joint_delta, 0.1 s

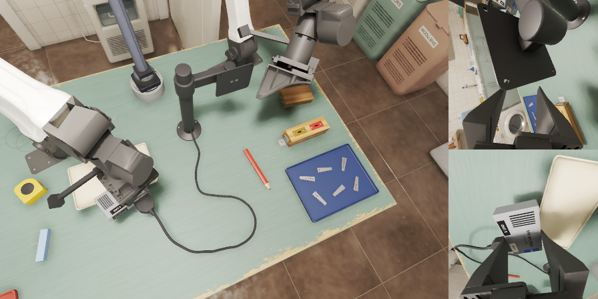R joints 29 -8 117 63 89 -72, 302 -208 99, 11 9 -99, -97 -18 -13, 65. L joints -5 -24 119 54 48 41, 298 182 216, 44 -64 -63, -34 53 -78, 57. Camera 537 -127 742, -29 27 -92, 55 83 8

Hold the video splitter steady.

R551443527511526457490 L605612401546508597500
